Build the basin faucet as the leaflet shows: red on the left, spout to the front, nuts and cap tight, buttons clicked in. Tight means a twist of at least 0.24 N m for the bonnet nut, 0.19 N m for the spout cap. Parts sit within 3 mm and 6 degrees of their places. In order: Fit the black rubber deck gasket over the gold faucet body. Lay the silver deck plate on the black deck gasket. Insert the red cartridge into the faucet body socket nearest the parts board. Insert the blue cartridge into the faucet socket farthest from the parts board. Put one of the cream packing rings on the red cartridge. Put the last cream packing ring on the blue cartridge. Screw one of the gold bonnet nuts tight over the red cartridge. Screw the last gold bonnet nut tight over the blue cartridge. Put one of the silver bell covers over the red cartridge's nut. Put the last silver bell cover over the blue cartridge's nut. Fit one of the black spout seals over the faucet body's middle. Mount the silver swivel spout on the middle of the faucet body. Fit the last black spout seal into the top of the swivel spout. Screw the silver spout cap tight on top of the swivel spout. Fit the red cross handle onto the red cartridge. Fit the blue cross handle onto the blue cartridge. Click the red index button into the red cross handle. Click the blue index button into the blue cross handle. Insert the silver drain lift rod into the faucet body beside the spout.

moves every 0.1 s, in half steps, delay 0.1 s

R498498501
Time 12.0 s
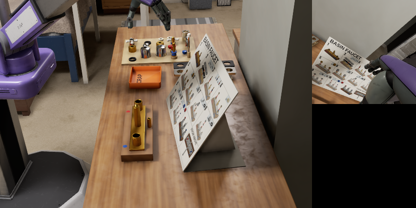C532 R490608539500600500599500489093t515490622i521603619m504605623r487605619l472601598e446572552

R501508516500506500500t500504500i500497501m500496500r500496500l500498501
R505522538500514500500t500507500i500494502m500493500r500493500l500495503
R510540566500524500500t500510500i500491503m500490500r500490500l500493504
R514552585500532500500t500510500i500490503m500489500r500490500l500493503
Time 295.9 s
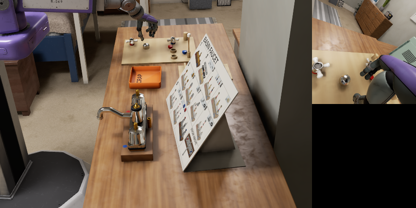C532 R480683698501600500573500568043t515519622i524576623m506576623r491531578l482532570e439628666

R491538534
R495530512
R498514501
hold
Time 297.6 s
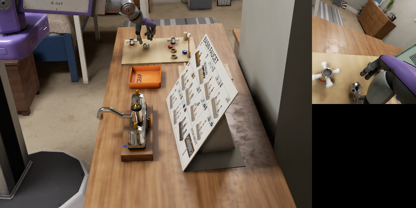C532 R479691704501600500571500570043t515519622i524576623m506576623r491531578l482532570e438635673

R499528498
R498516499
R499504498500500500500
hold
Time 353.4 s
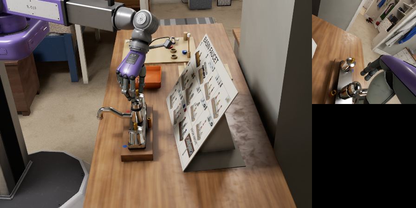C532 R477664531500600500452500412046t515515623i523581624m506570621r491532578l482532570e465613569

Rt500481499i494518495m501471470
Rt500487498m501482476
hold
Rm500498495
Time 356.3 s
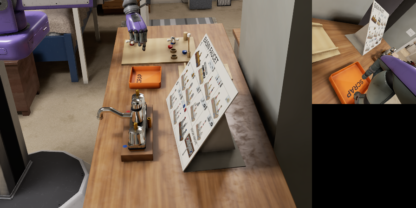C532 R477671644500600498538499407017t515522622i515572623m506537587r491532578l482532570e439619663

R487514614504472501500
R484516613502472501500
R480516612502474499500
R475514611502474499500
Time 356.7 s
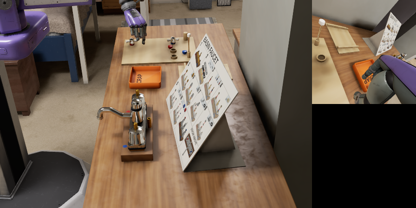C532 R475674668500600499555499416017t515522622i515572623m506537587r491532578l482532570e434621678

R471514610502474501500
R468514607502474501500
R464514608502474501500
R464514606502474499500
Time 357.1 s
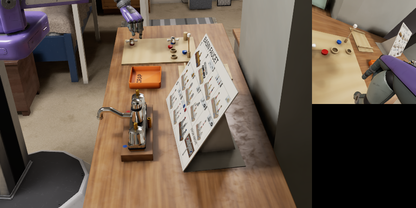C532 R469677690500600499569499427017t515522622i515572623m506537587r491532578l482532570e427624694

R464520602502474501500
R469532590502478501500
R479538564502484501500
R487542535
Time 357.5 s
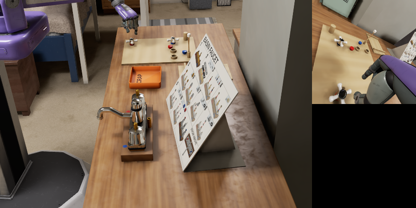C532 R462682710500600499580499440017t515522622i515572623m506537587r491532578l482532570e420628707

R495532512502496499500
hold
R499502498
hold
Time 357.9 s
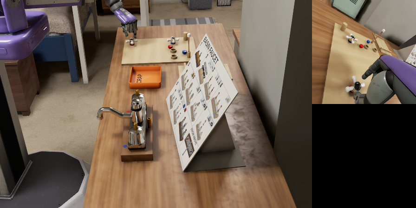C532 R461688715500600499583499444017t515522622i515572623m506537587r491532578l482532570e418633710

hold
hold
hold
R501498498
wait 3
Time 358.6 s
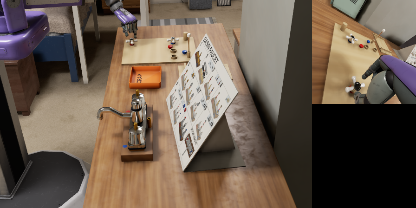C532 R461688715500600500583500444017t515522622i515572623m506537587r491532578l482532570e418633710

R499514496
R501526496
R501530498
R499524498
R498514499
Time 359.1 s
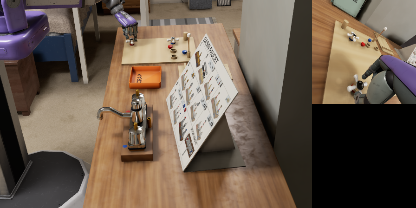C532 R461692715500600500583500444017t515522622i515572623m506537587r491532578l482532570e418636710

R499504498
hold
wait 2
Rt500503500i500494500
R499498498501502502500t500505500i500493500
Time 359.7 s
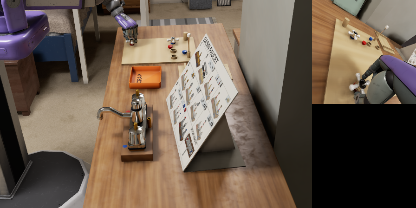C532 R461694715500600500583500444017t515522622i515572623m506537587r491532578l482532570e418638710

Rt500505500i500493500
R499498498500500500500t500505500i501495500
Rt500505500i501495499
Rt500505500i500499500
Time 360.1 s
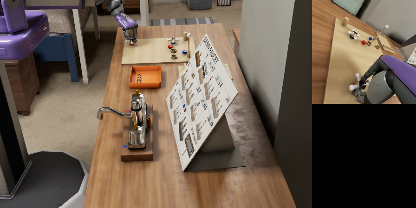C532 R461694715500600500582500443008t515528622i515564623m506537587r491532578l482532570e419638710

Rt500504498i500496499m500500499l501500500
Rt501511496i501488497m501498496r500499496l501499497
Rt502516494i503481495m501498496l502499496
Rt502517494i503482495m500498496r500499496
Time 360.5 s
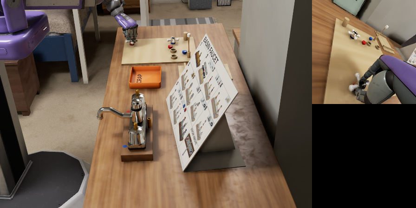C532 R461694715500600500582500443005t515529622i516563622m506536586r491531578l482532570e419638710

Rm500498496r500499496l502500496
Rt502517494m500498496r500499496l501499496
Rm500499496r500499496l501499496
R499496498m500499496r500499496l501499496
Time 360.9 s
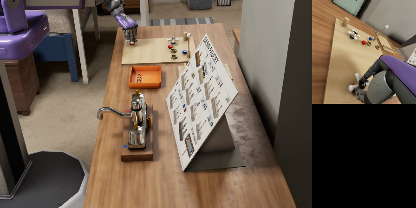C532 R461694715500600500582500443003t515530622i516562622m506533580r492530573l483531564e419638710

R499484498m500499496r500499496l501500497
R499472498m500499496r500499496l500500497
R499468498m500499496r500499496
R499472498m500500496r500500496l500501498
